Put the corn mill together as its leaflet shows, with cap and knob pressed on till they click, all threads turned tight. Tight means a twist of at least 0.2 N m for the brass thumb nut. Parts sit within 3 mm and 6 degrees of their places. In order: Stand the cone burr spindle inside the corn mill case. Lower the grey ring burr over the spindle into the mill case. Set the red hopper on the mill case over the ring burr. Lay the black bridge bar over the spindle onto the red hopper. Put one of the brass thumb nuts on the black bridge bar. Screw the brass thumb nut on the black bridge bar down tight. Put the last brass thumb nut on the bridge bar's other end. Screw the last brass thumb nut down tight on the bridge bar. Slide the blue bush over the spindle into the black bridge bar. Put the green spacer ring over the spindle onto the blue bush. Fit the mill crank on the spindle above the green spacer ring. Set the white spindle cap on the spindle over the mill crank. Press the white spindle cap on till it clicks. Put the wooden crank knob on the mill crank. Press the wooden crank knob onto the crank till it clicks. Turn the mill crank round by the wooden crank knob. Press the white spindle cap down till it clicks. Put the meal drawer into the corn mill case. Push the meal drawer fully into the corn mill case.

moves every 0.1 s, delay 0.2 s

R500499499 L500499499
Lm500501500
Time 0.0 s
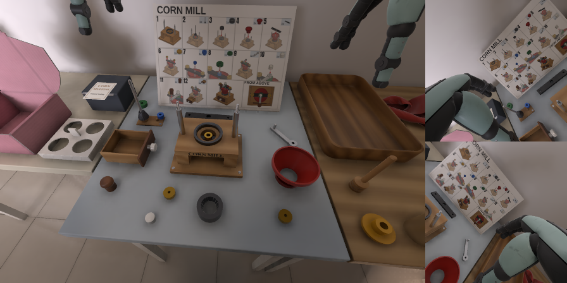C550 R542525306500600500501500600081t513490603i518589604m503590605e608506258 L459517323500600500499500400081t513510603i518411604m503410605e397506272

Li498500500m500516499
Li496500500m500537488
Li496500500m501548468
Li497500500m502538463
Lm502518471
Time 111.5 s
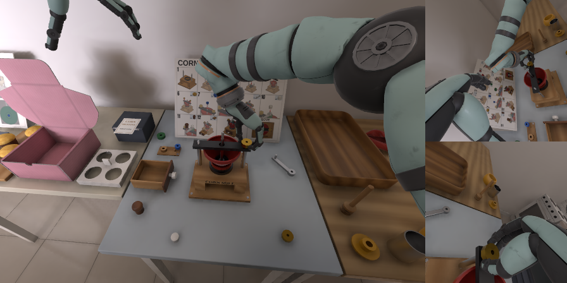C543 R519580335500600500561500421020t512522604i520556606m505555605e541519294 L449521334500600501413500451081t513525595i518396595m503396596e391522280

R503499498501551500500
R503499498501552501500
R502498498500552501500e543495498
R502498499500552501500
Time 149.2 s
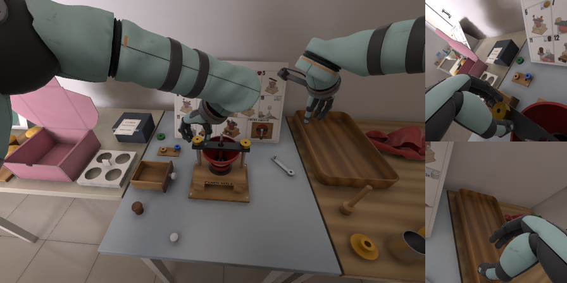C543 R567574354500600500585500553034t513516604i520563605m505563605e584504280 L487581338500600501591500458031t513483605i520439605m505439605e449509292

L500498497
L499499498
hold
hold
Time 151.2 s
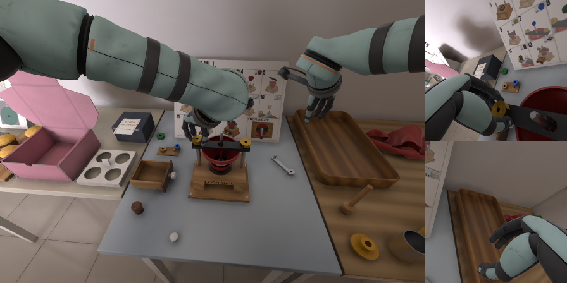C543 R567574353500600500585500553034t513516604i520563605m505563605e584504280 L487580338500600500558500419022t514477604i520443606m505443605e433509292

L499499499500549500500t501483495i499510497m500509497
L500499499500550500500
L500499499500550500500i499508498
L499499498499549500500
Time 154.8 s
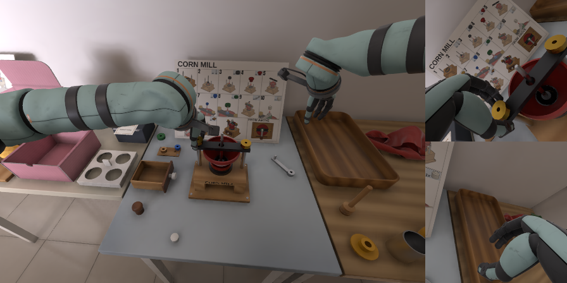C543 R568574354500600500585500553034t513516604i520563605m505563605e585504280 L487581338501600500499500400031t513483605i520439605m505439605e415534298

L500497499500449501500
L500498498500449501500e559462491
L500498498500452500500e566453479
L500495499501470500500e546468481
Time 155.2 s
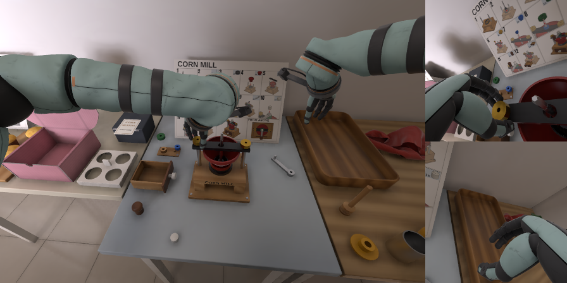C543 R567574354500600500585500553034t513516604i520563605m505563605e584504280 L487582338500600500570500428031t513483605i520439605m505439605e437518297

L500495500501489500500t502499500e518492493
Le504500499
Lt500499500
hold
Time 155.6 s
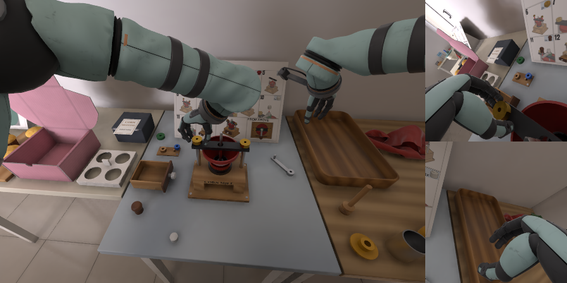C543 R567574353499600500585501553034t513516604i520563605m505563605e584504280 L486581338500600501591501459032t513483605i520439605m505439605e449508291

hold
hold
Lt500495500i500504500m500505500
hold
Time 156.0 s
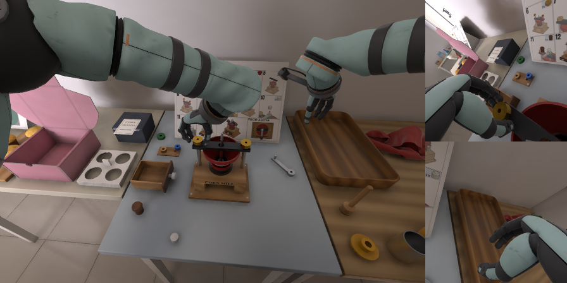C543 R567574353500600500585500553034t513516604i520563605m505563605e584504280 L487581338500600500591500459031t513482605i520439605m505439605e449509291

Lt500495500i500504500
Li500504500m500505500
Lt500500499i500499500m500505500
Lt500496499i500501500m500501500
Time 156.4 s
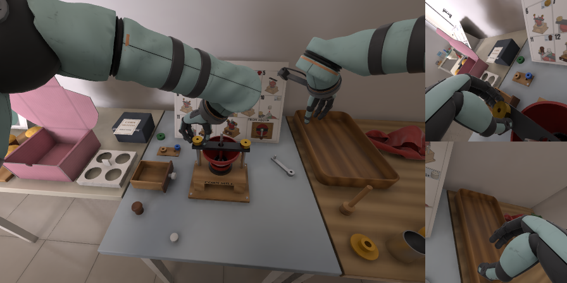C543 R567574353500600500585500553034t513516604i520563605m505563605e584504280 L487581338500600500591500458024t513480605i520442605m506444606e449509291

Lt501489497i499504499m500503498
Lt501485497i499506499m500504498
L499498499500506500500t501488497i499505499
L499498499500517500500t501488497i499505499m500505498e490496499
L498499499500529500500t501488497
L498499499500541500500i499506499m499506498
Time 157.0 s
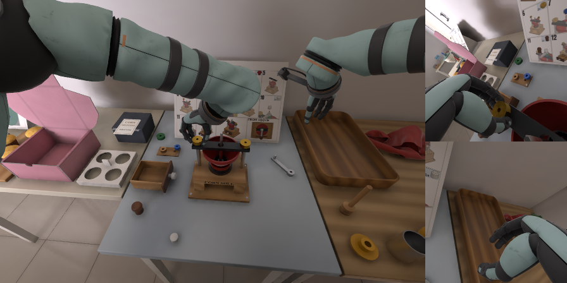C543 R567574353500600500585500553034t513516604i520563605m505563605e584504280 L487581338500600500585501448021t513477604i520443605m506444605e447507291

L499499499499547499500t500487496i499507498
L499499499499549499500t500485496m500507498e445525508
L499499499500550500500t500483495i499509497m500508497
L499499499500550500500
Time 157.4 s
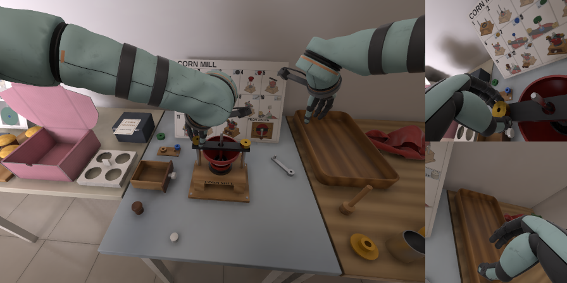C543 R567574354500600500585500553034t513516604i520563605m505563605e584504280 L487581338500600500533500406021t513477604i520443605m505444605e427512293

L499499499500549500500i499508498
L500499499500549500500
L500499499499550500500
L499499499499550499500
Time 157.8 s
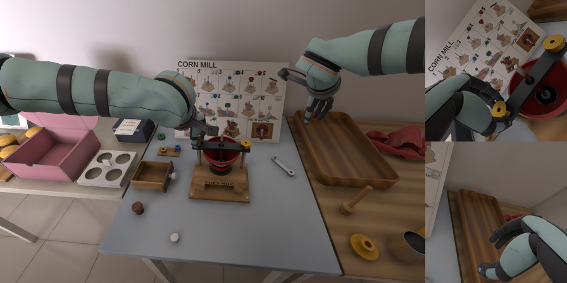C543 R568574354500600500585500553034t513516604i520563605m505563605e585504280 L487581338499600501460500409021t513477604i520443605m505444605e408525292

L500499499499550499500
L500499499500549500500
L500499498500550500500
L500499498499550500500
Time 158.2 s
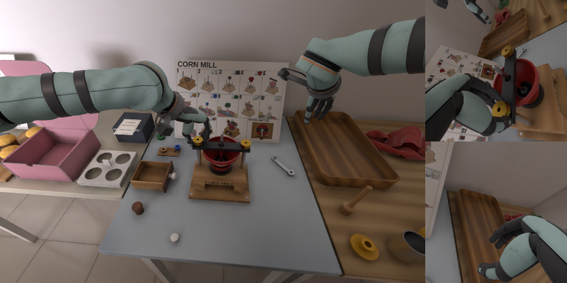C543 R568574354500600500585500553034t513516604i520563605m505563605e585504280 L487581338499600501408500461020t513476604i520443605m505444605e402536292

L500499498499550500500
L501499498500551500500
L501499498501547500500
L501498498501539500500e541510511
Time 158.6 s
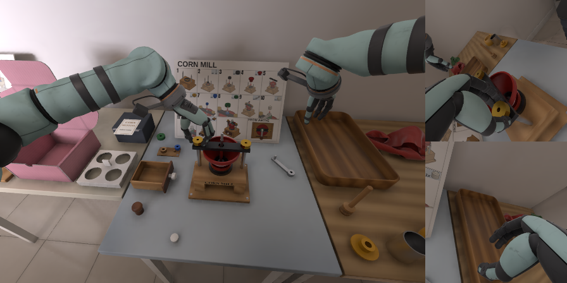C543 R568574353500600500585500553034t513516604i520563605m505563605e585504280 L487581338500600500407500536020t513476604i520443605m505444605e414545298

L501498497500535501500e542513508
L500498497500526501500e537515506
hold
L500499497501502501500
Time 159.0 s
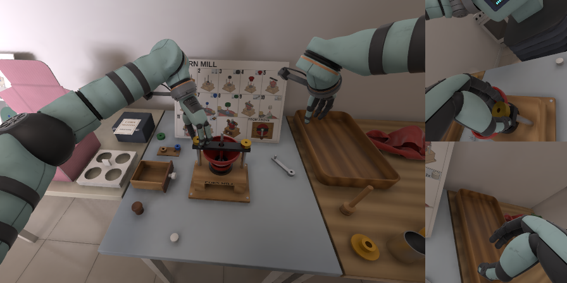C543 R567574353500600500585500553034t513516604i520563605m505563605e585504279 L487581338501600500437501578021t513477604i520444605m505444605e430550302

hold
hold
L499499498500500500500
hold
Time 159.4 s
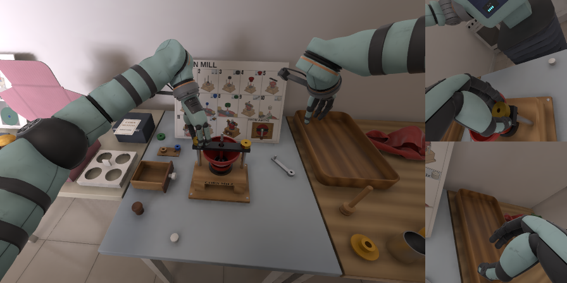C543 R568574353500600500585500553034t513516604i520563605m505563605e585504280 L487581338501600500439500579020t513477604i520444605m505445605e431551302

hold
hold
L500498498500494501500t500490498i500504499m500504499
L500498498500485502500t500498500i500501500m500501500
L500499498501470501500t500501500i500499500m500499500
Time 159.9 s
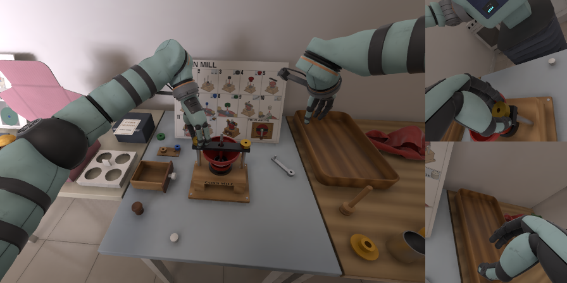C543 R567574353500600500585500553034t513516604i520563605m505563605e584504280 L487581338501600500438501579021t513477604i520444605m505445605e430551302

L500499498501456500500t501501500i499498500m500498500
L499499498500450499500t501501500i500497500m500498500
L499498499500449499500t501501500i500497500m500497500
L499498499500449499500t501502500m500497500
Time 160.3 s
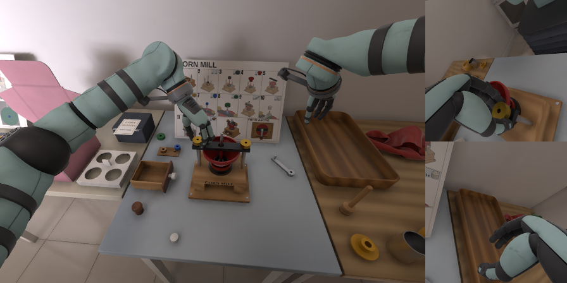C543 R568574353500600500585500553034t513516604i520563605m505563605e585504280 L487581338499600501407499538025t512480605i519443605m505443605e415556299

L500498499501449499500
L500498498501449499500i500499500
L500498498500449499500
L500499499500449499500e504481502
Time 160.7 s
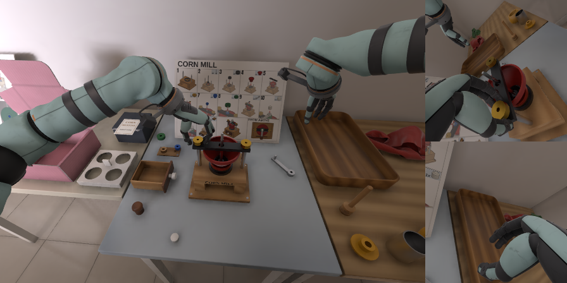C543 R568574353500600500585500553034t513516604i520563605m505563605e585504280 L487581338499600501408500462029t513482605i520440605m505440605e403551294

L501499499500449499500
L501498499500448499500m501499500
L501497499500448500500
L500497499500449501500
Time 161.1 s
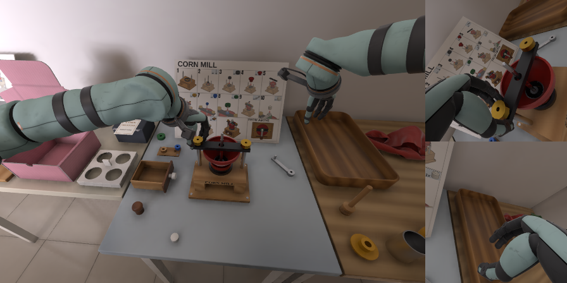C543 R568574354500600500585500553034t513516604i520563605m505563605e585504280 L487581338500600500461500408030t513482605i520439605m505439605e407541296

L500498499501449501500
L500498499501448500500
L500497499500448500500
L500498498499449501500e559462491
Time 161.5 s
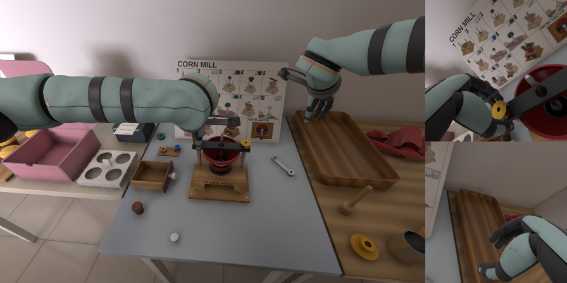C543 R567574353500600500585500553034t513516604i520563605m505563605e584504280 L487581338501600500537500407031t513482605i520439605m506439605e425526298

L500499498499452501500e567453479
L499496499501470500500e547467481
hold
L499497500500498500500
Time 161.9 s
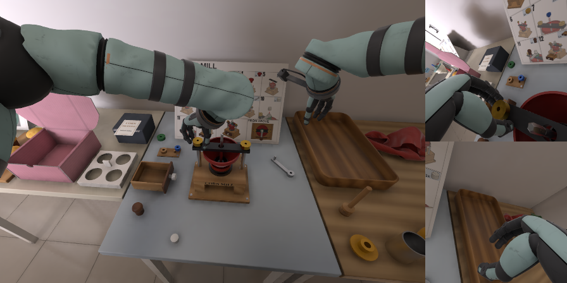C543 R567574353500600500585500553034t513516604i520563605m505563605e584504280 L487582338500600500589500455032t510483605i520439605m506439605e448509292

L498499500
hold
Lt500495500i500502500m500503500
Lt500493500i500505500m500505500
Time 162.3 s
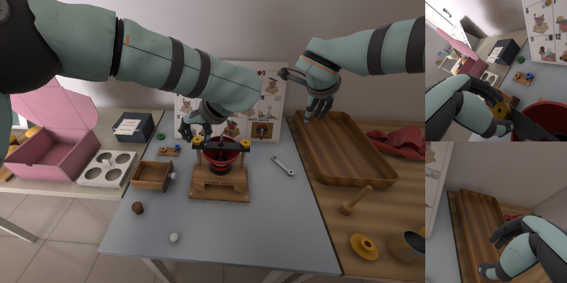C543 R567574353500600500585500553034t513516604i520563605m505563605e584504280 L487581338500600500591500459031t513483605i520439605m506439605e450509291

hold
Lt500499499i500505500m500505500
Lt500496499i500501500m500501500
Lt501489497i500504499m499504498
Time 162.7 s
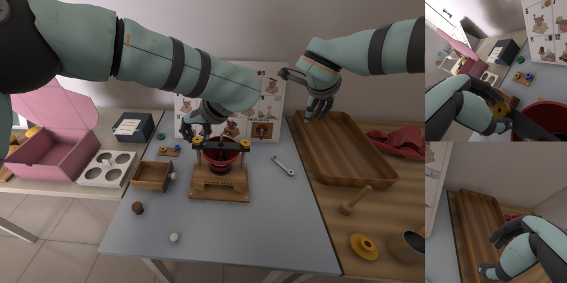C543 R567574353500600500585500553034t513516604i520563605m505563605e584504280 L487581338500600500591501458024t513479605i520443605m506442605e449509292

Lt501481495i499506498m499506497
Lt502480494i499507498m499507497
L499498499500502500500i499508498
L498498499500511500500t501482494m500508497e493497499
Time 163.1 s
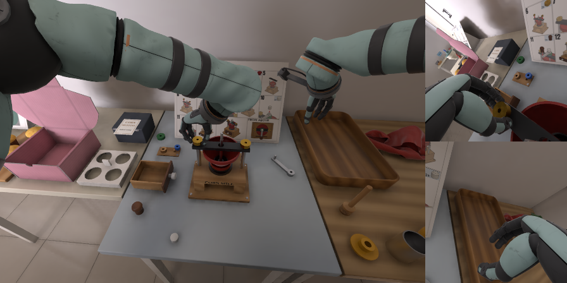C543 R567574353500600500585500553034t513516604i520563605m505563605e584504280 L487581338500600500591500458021t513477605i520444605m505443605e449509291

L498498499500523499500e484496500
L498499499500536500500
L498499499500545500500
L499499499500549500500
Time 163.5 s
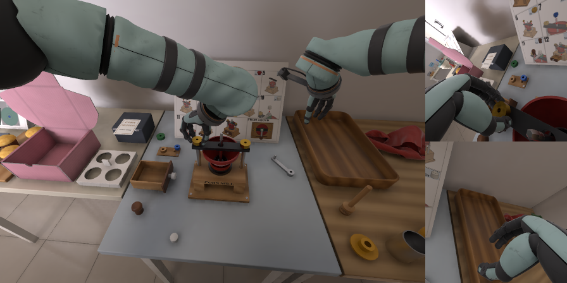C543 R567574353500600500585501553034t513516604i520563605m505563605e584504280 L487581338500600500578500437021t513477604i520444605m505444605e441507291

L499499499500550500500e443529507
L499499499499550500500
L499499499499550500500
L499499499500550499500
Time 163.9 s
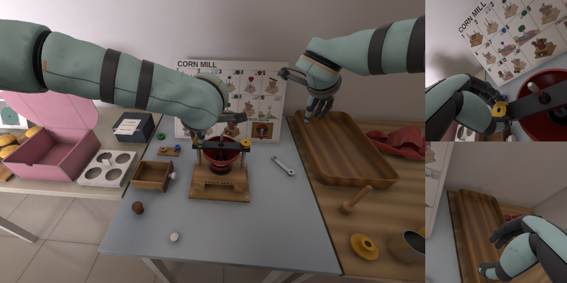C543 R568574354500600500585500553034t513516604i520563605m505563605e585504280 L487581338499600500515500401021t513477604i520444605m505444605e419517294

L499499499500550499500
L499499499500550500500
L500499499500550500500
L500499499499549500500
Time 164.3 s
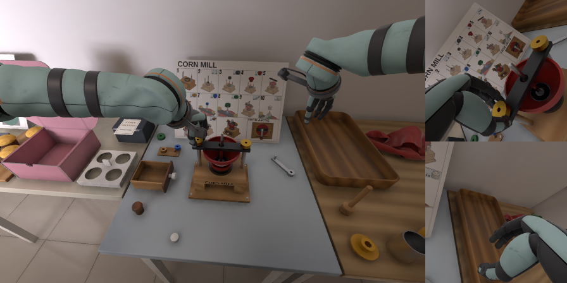C543 R568574354500600500585500553034t513516604i520563605m505563605e585504280 L487581338499600500443500418021t513476604i520444605m505443605e403529292

L500499499499550500500
L500499499499550499500
L500499498500550499500
L501499498500550500500t500483495i498509497
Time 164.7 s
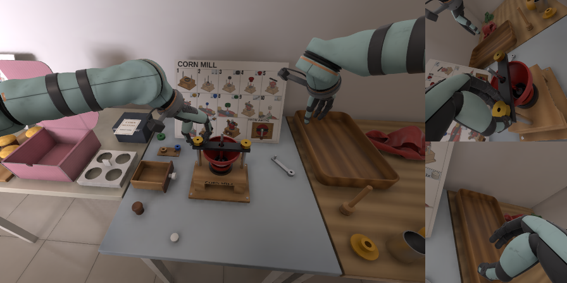C543 R568574353500600500585500553034t513516604i520563605m505563605e585504280 L487581338499600500402499479021t513476604i520443605m505443605e405541295

L501499498500549501500
L501498498500544500500e544509513
L501498498500538500500e543509510
L501498498501531501500e542514507
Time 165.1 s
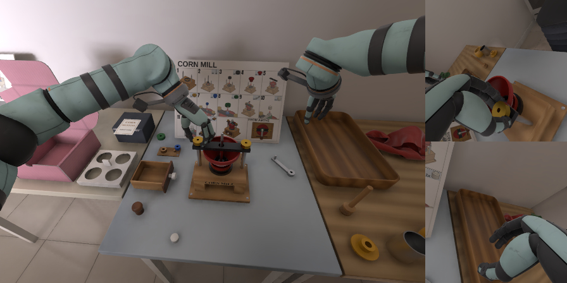C543 R568574353500600500585500553034t513516604i520563605m505563605e585504280 L487581338500600500414500551021t512477604i520444605m505443605e420547300

L500498498501518501500
L500499498e513505502
hold
Lt501483495i499507498m501506498
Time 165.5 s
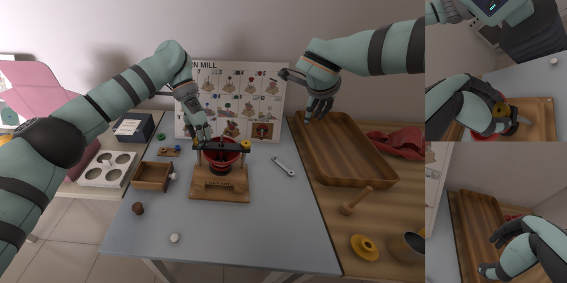C543 R567574353500600500585500553034t513516604i520563605m505563605e584504280 L487581338501600500438501579021t512477605i520444605m505444605e431551302

L499499499500500500500t501482494i499508498
hold
Lm500507498
L500499498
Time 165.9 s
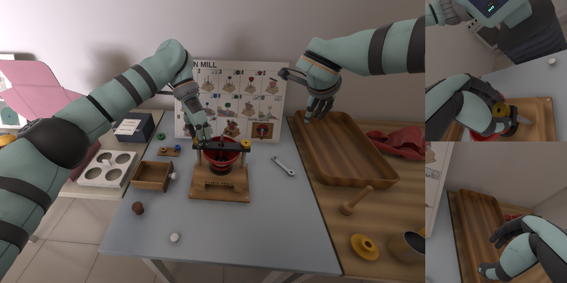C543 R568574353500600500585500553034t513516604i520563605m505563605e585504280 L487581338501600500439501579021t512477604i520444605m506443605e431551302

Lt501486496i499507498m500506498
L500499498501495501500t500494499i500503499m500502499
L500498498501487501500t500501500i500499500m500499500
L500498498500472500500t500501500i500498500
L500499498500458500500t501501500i500498500m500498500
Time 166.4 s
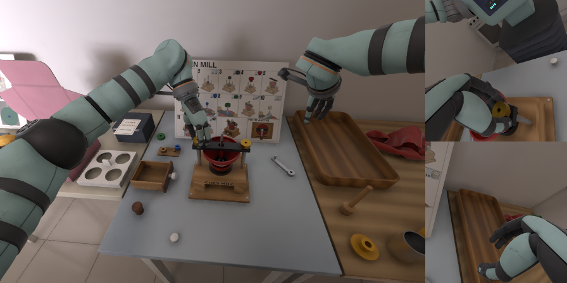C543 R567574353500600500585500553034t513516604i520563605m505563605e584504280 L487581338500600501432499573023t512478605i520444605m506443605e428552302

L499499498500451500500t501501500i500497500m500497500
L499498498500449499500t501502500m500497500
L499498498501449499500
L500499499501449499500t500502500
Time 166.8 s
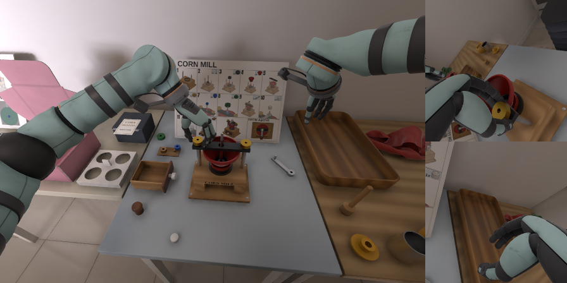C543 R568574353500600500585500553034t513516604i520563605m505563605e585504280 L487581338499600500401499511028t512480605i520441605m506440605e411556297

L500499499501449499500i500499500
L500498499500449499500
L500498499500449499500e502481501
L500498499501448499500
